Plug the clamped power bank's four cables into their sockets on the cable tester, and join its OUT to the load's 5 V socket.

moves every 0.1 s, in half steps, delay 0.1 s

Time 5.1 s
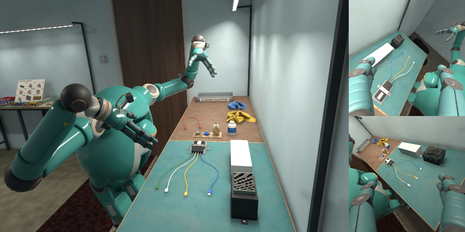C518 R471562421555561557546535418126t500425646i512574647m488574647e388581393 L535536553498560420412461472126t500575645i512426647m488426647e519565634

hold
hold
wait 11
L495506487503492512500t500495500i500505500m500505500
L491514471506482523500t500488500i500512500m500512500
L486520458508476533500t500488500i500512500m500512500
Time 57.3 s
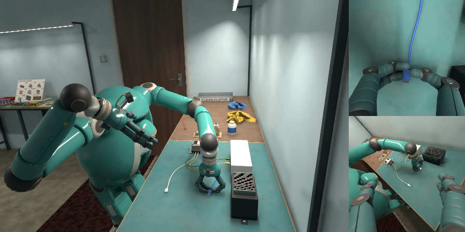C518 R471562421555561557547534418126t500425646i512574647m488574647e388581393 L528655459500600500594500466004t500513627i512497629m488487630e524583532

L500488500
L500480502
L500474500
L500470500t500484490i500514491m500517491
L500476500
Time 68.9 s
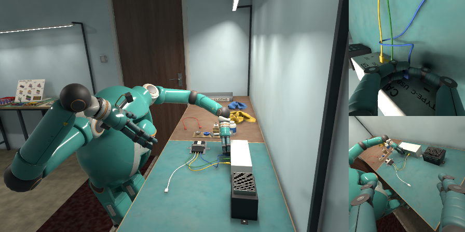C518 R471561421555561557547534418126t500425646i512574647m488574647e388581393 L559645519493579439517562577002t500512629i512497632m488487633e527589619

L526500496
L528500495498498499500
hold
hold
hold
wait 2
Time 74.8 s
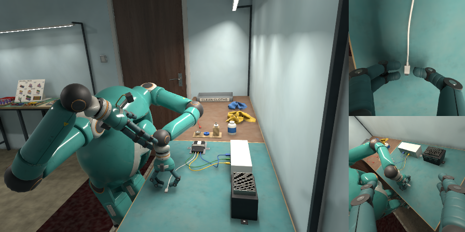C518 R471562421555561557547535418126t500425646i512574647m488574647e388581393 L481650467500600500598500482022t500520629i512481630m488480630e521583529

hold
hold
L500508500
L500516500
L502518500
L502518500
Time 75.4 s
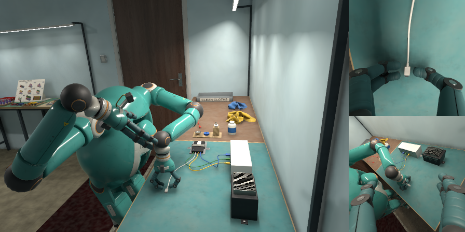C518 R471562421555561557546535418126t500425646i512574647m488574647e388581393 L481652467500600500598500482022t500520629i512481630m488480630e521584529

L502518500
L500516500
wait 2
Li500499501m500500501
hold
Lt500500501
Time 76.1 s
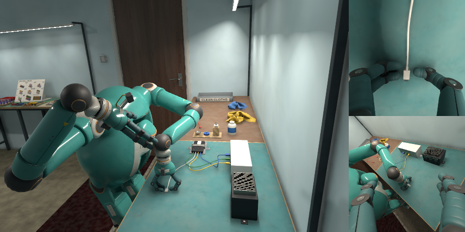C518 R471562421555561557546535418126t500425646i512574647m488574647e388581393 L481655467500600500598500482022t500520629i512481630m488481630e521586529

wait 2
L500506500t500495501i500504501m500504501
Lt500495500
Li500505500m500505500
Lt500497500i500505500m500505500
Lt500497500i500505500m500505500
Li500504500
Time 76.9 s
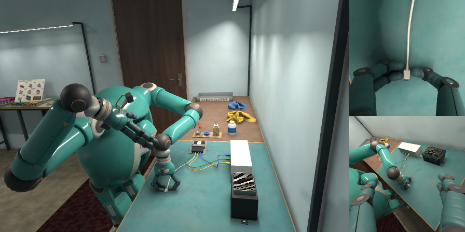C518 R471562421555561557546535418126t500425646i512574647m488574647e388581393 L481655467500600500598500482012t500515629i512486630m488486630e521586529

L502506501t500497500i500504500m500504500
Lt500502500i500504500m500499500
Li500504501
L502506501500500500500i500504501
L502506501i500504501m500499501
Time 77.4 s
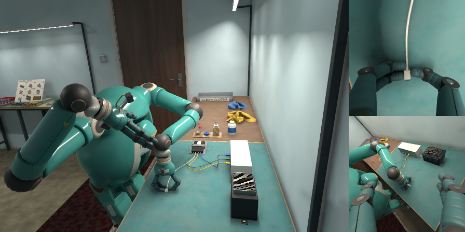C518 R471562421555561557546535418126t500425646i512574647m488574647e388581393 L481655467500600500598500482009t500515629i512491630m488487630e521586529

Li500504501
Li500504501
L504508501i500504501
Li500505501
hold
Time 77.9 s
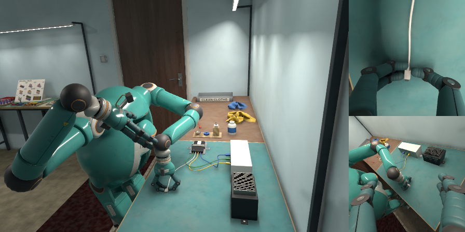C518 R471562421555561557547534418126t500425646i512574647m488574647e388581393 L480655467500600500598500482008t500516629i512495630m488487630e521586529

L504506501i500505501
Lt500495499i500502499m500502500
Lt500488494i500507495m500508496
Lt500482489i500512491m500514492
Lt500482489i500514491m500515492
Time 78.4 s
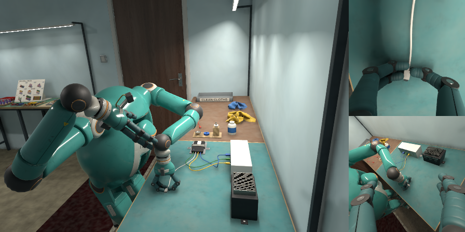C518 R471562421555561557547535418126t500425646i512574647m488574647e388581393 L480655467500600500598500482004t500513628i512497630m488487630e521586529

hold
Lt500485491
hold
Lt500485491
L500498500
L502494500
L502488500i500514491m500516492
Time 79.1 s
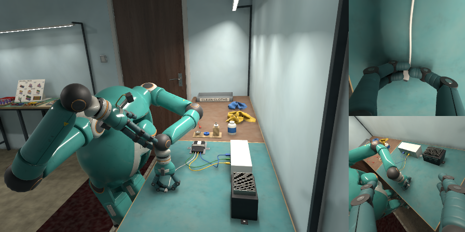C518 R471562421555561557547535418126t500425646i512574647m488574647e388581393 L481655467500600500598500482002t500511627i512497630m488487630e521586529

L500482502
L498474500t500484490i500516489m500516490
L500470500
L502476500
L500488500
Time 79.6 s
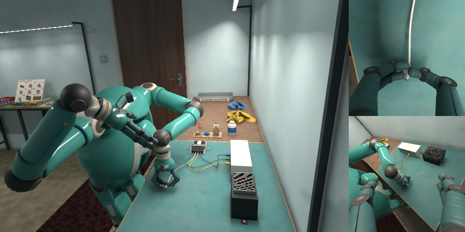C518 R471562421555561557547534418126t500425646i512574647m488574647e388581393 L481649467500600500598500482001t500510628i512497631m488488631e522583529

hold
hold
hold
L515480513499488506500
L534460529497474513500
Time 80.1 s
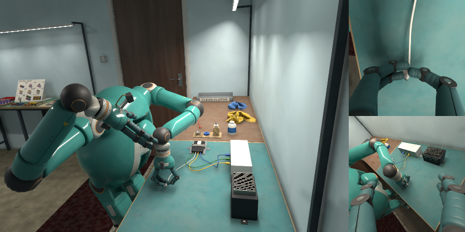C518 R471562421555561557547535418126t500425646i512574647m488574647e388581393 L481647467499600500599501483001t500510628i512497631m488488631e522582529

L552448545496464517500
L561448555495458522500
L572456567494454524500
L580470575491454523500
L585484580489454523500
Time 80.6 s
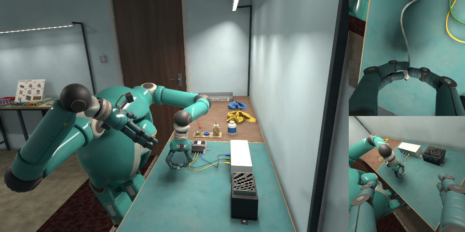C518 R471562421555561557547535419126t500425646i512574647m488574647e388581393 L497635481482598491596519520001t500510628i512497631m488488631e535581552

L586496582489454523500
L586502584487454522500
L586502584486454520500
L587502586486454520500
L584502584487456522500
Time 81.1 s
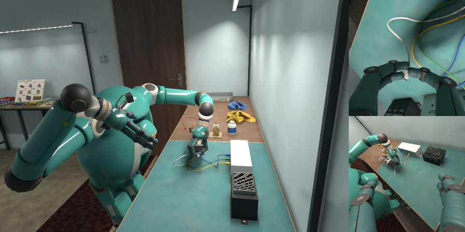C518 R471562421555561557547535419126t500425646i512574647m488574647e388581393 L520633503471591469573541554001t500510628i512497631m488488631e538585592

L584506583487454522500
L585512580486454520500
L581522573483456516500
L575532564483458514500
L563538548484462510500
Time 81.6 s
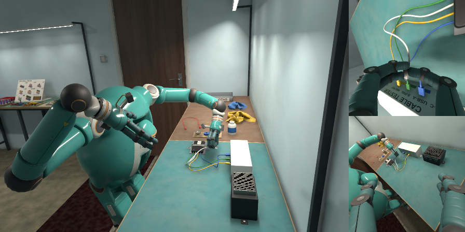C518 R471562421555561557547535419126t500425646i512574647m488574647e388581393 L543637523474579445536561570001t500510628i512497631m488488631e527585621

L552540535487468505500
L539536525489476505500
L529528518490482502500
L514516509496490501500
hold
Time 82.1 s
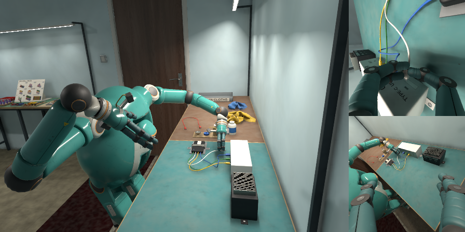C518 R471562421555561557546535418126t500425646i512574647m488574647e388581393 L554645531485571432515570570001t500510628i512497631m488488631e520590630

hold
hold
hold
L512498497
L521498495
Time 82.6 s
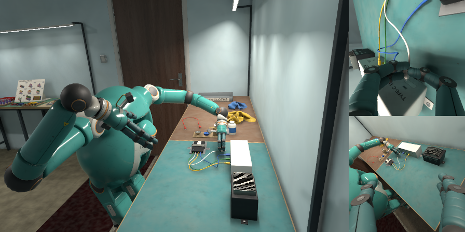C518 R471562421555561557547534418126t500425646i512574647m488574647e388581393 L555645531485572432515570570001t500510628i512497631m488488632e520590629

L519498495
L514500497
L508500498498500499500
L502500500
L500500500500500500500
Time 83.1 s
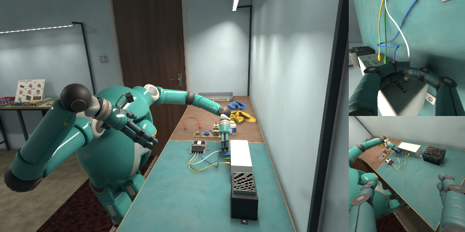C518 R471562421555561557547535418126t500425646i512574647m488574647e388581393 L559645530485571431516570569001t500510628i512497631m488488632e521591627

hold
hold
L506500499
L510498498
L512500497
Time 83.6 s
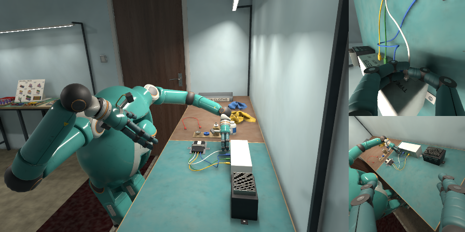C518 R471562421555561557546535418126t500425646i512574647m488574647e388581393 L559645530485571432516570570001t500510628i512497631m488488632e521591627

L516498498
L516498498
L517498496
hold
hold
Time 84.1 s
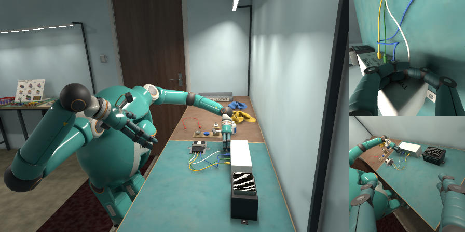C518 R471561421555561557547534418126t500425646i512574647m488574647e388581393 L561645529484571432516570570001t500510628i512497631m488488632e522592625

L512498497
hold
L514498497
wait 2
L504500499500500500500
L504498499
L502498500
L498498500
hold
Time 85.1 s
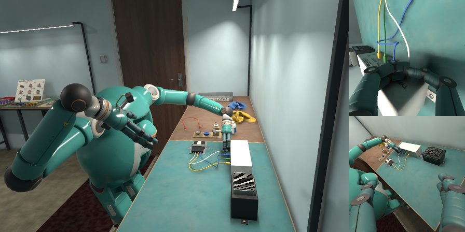C518 R471562421555561557546535418126t500425646i512574647m488574647e388581393 L561645529484571432516570570001t500510628i512497631m488488632e522592626

hold
hold
Lt500482488i500517488m500518489
Le494518499
Le487538497
Lt500481486i500518487m500519487e485548496
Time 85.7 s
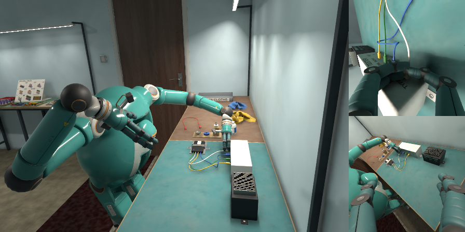C518 R471562421555561557547535418126t500425646i512574647m488574647e388581393 L561645529484571432516570570001t500511629i512497632m488489632e522593626

Le484548492
L496502499e483550490
Le484550485
Le483552481
L496502501t500482487i500516487m500518488e485542481
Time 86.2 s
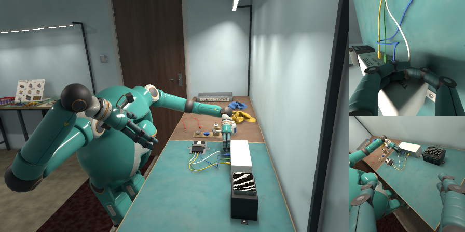C518 R471562421555561557546535418126t500425646i512574647m488574647e388581393 L561645529485571431516570569000t500510629i512498632m488488633e518606623

Lt500490493i500506493m500510492e491524488
L498502500t500503499i500491498m500498497
Lt500510502i500484499m500492498
Lt500511502i500485499m500492498
Lt500509501m500493500
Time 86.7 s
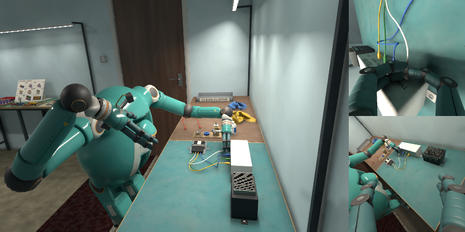C518 R471562421555561557546535418126t500425646i512574647m488574647e388581393 L561645529485571432516570569008t500513628i512490630m488486631e516612620

Lt500503500i500496500m500497500
hold
Lt500499500
hold
L500498502
L499496504m500501500
L498488511
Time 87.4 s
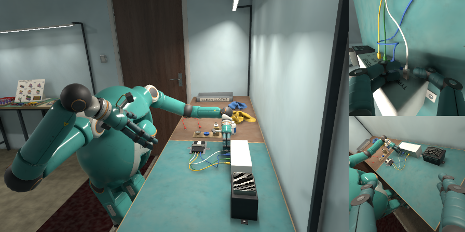C518 R471562421555561557546535418126t500425646i512574647m488574647e388581393 L561645530485571432516570570023t500520630i512480630m488480630e516611620

L499470529
L493450541507498494500
L476434539523496484500
L459430535535498475500
L448438539542504469500
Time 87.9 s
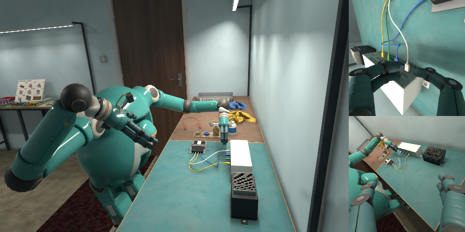C518 R471562421555561557547535418126t500425646i512574647m488574647e388581393 L559635537490577437519564575022t500520630i512480630m488481630e515604628

L442454551544512469500
L442468568542522469500
L441478580540528470500
L441484588539534472500
L445488585536534477500
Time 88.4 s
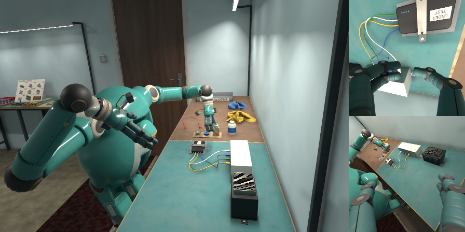C518 R471562421555561557547535419126t500425646i512574647m488574647e388581393 L544624554511595470544522587022t500520630i512480630m488481630e512582640

L458492574529528483500e448426541
L470496561523524486500e452436532
Re502500500 L472498556521522487500e453474528
L476500563518524491500e448542533
L484504578517526496500e437584536
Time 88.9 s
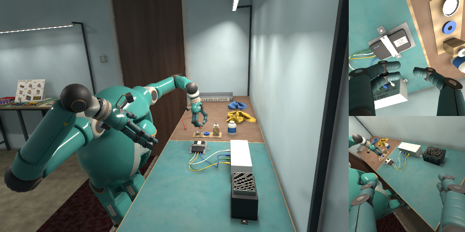C518 R471562421555561557547535419126t500425646i512574647m488574647e388581393 L533622574523597491567491574022t500520630i512480630m488481630e498566651

L489506589516526498500e426582532
L500512601515528503500e415564531
L511518615514532509500e414538527
L519520621512532514500e425522520
L523524622510532516500
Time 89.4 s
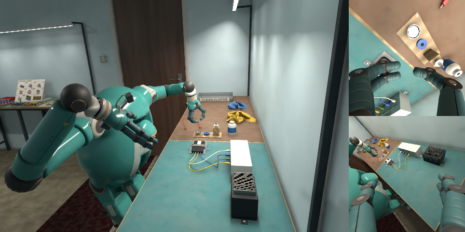C518 R471562421555561557547535419126t500425646i512574647m488574647e388581392 L533625603520598499586483549022t500520630i512480630m488481630e474585660

L525524621510532516500
L525530621508534517500
L521540612506534515500
L516554601505532513500
L509566580502528510500
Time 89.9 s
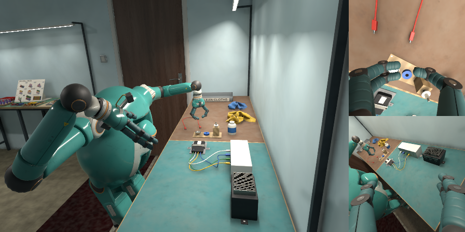C518 R471562421555561557547535418126t500425646i512574647m488574647e388581392 L538633634506600501598494519022t500520630i512480630m488481630e467586662

L503568557499522506500
L499560537499518504500
L500546525499512504500
L499526513499506502500
hold
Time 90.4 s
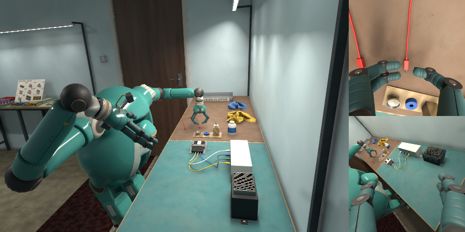C518 R471562421555561557547535418126t500425646i512574647m488574647e388581392 L538648647500600500600500502022t500520630i512480630m488481630e466588661

hold
hold
hold
L500510500
L500518500502498500500
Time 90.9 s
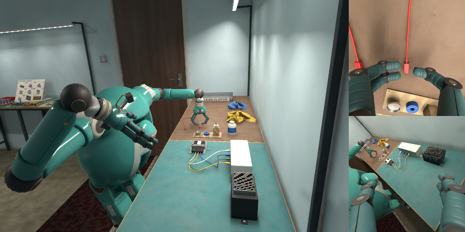C518 R471562421555561557547535418126t500425646i512574647m488574647e388581392 L538649647500600500600500501022t500520630i512480630m488481630e466588661

L500520500
L500520500500496500500
L500520500
L500516500500498498500
L500510500
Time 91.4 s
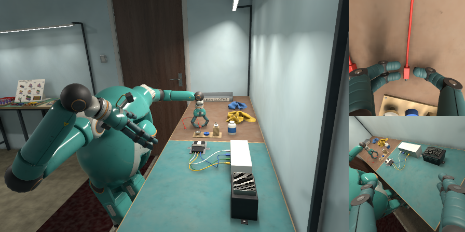C518 R471562421555561557546535418126t500425646i512574647m488574647e388581392 L538654647500600500600500504022t500520630i512480630m488481630e466590661

L498504500
hold
hold
L500502500
L500504500m500499501
L500506500
Li500500501
hold
hold
L500508500
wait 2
Lt500495501i500505501m500504501
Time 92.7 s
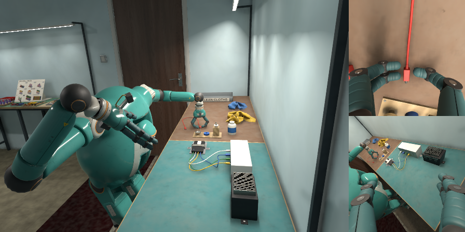C518 R471562421555561557547535419126t500425646i512574647m488574647e388581392 L538655647500600500600500504022t500520629i512481630m488481630e465591661

L500506500t500495500
Lm500505500
Lt500497500i500505500m500505500
Lt500497500i500505500m500505500
Lm500505500
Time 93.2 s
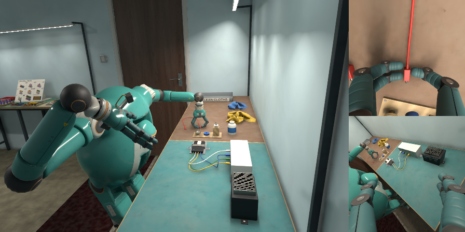C518 R471562421555561557547535419126t500425646i512574647m488574647e388581392 L538655647500600500600500504012t500515629i512486630m488486630e465591661

Lt500497500i500505500m500504500
Lt500502500i500504500m500499500
L500508500i500504500
Li500505500
hold
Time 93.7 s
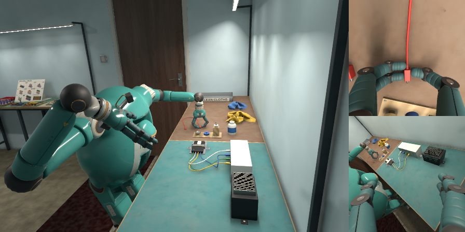C518 R471562421555561557547535419126t500425646i512574647m488574647e388581392 L538655647500600500600500504008t500515629i512491630m488488630e465591661

Lt500499501i500499501m500499501
Lt500492497i500504498m500505498
Lt500486492i500509494m500510495
Lt500482489i500514492m500514493
Lm500514493
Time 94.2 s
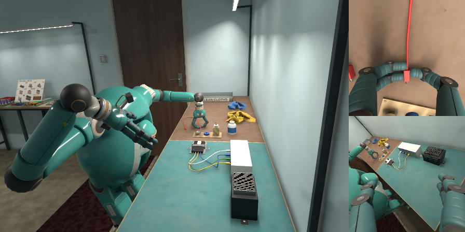C518 R471562421555561557547535418126t500425646i512574647m488574647e388581392 L538655647500600500600500504004t500512628i512493629m488489629e465591661

hold
Lt500484489i500512493m500515493
hold
Lt500483489
hold
L500498500
L500494500
